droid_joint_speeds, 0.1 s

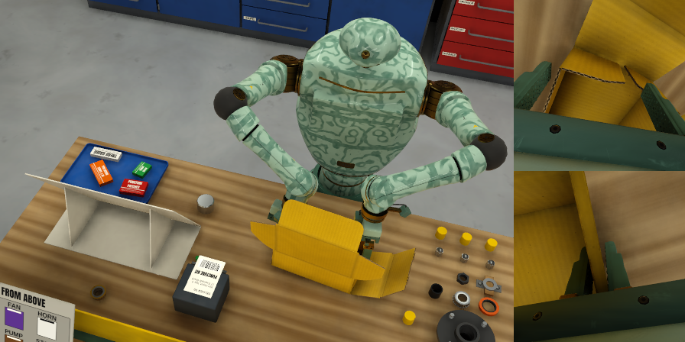R joints 123 21 -127 103 -121 76 -112, 557 -139 31, 35 -17 -92, -13 -98 13, 16. L joints 121 24 -113 96 -103 84 -41, 536 96 81, 11 -1 -99, 99 10 11, 108. Torso joints 253. Base. Camera 1459 8 1359, -65 -16 -75, -25 97 1

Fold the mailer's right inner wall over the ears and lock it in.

[-0.05, 0.08, -0.02, 0.21, -0.38, -0.17, 0.37, 0.72, 0.00, 0.01, 0.00, 0.00, 0.00, 0.00, -0.01, 0.02, 0.000, 0.000, 0.000, 0.00]
